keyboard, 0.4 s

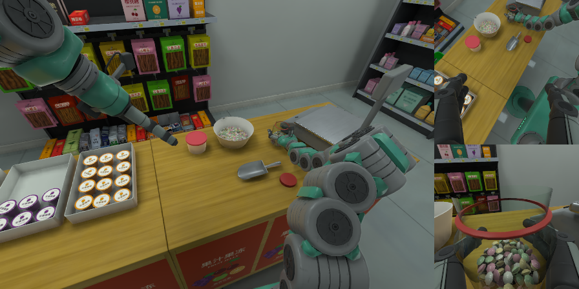R 319 642 837, -21 15 97, 98 0 21, 60, tips 0 -42 145, 12 35 147, -12 34 147. L -147 254 346, 38 85 36, 74 -5 -67, 126, tips 0 75 145, 12 -74 147, -12 -74 147. Camera 699, 0 66 75, 100 0 0

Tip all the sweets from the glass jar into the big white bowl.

R> x3 thumb 0 3 0 index 0 -1 1 middle 0 -1 0
